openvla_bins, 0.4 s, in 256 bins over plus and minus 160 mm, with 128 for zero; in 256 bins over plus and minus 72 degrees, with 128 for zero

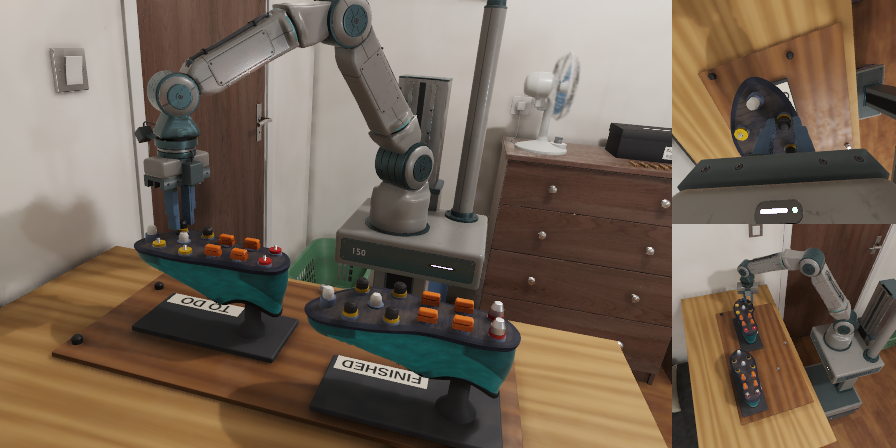R -281 -7 873, -6 93 36, 47 -29 83, 24. Base. Camera 1334, 6 -93 -36

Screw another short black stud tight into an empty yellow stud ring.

128 128 128 133 42 95 56 128 128 128
